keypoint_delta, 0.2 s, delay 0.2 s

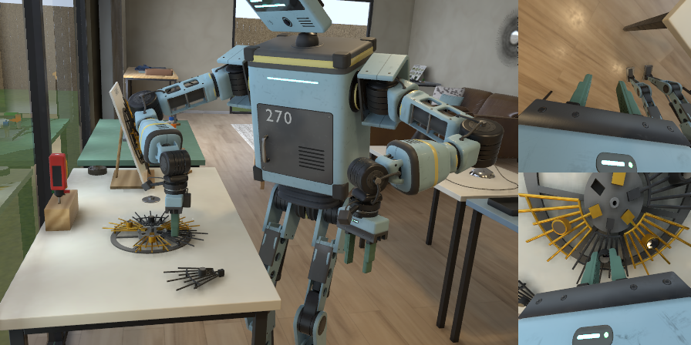R -219 563 1337, 1 100 0, -8 0 100, 18. L 252 486 1017, 1 100 0, -60 0 80, 45. Base. Camera 598, 1 27 96, 100 -5 0

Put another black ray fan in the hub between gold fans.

R500500500502500476498499525 B500500500
